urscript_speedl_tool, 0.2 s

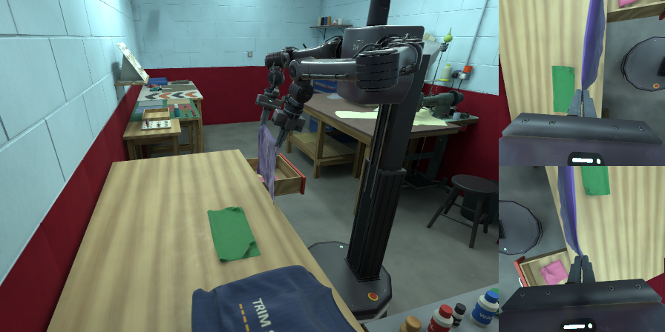R 62 360 1244, -28 94 -19, -94 -30 -14, 3. L 109 363 985, -33 94 8, 93 31 18, 3. Base. Camera 1463, 0 42 91, 100 0 0

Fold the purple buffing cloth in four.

speedl(in_tool([-0.001, 0.001, 0.001, 0.00, 0.00, 0.00]), a=5) # right
rq_move(242) # right
speedl(in_tool([0.000, -0.002, 0.001, 0.00, 0.00, 0.00]), a=5) # left
rq_move(242) # left
set_base([-0.011, 0.045, -0.02])
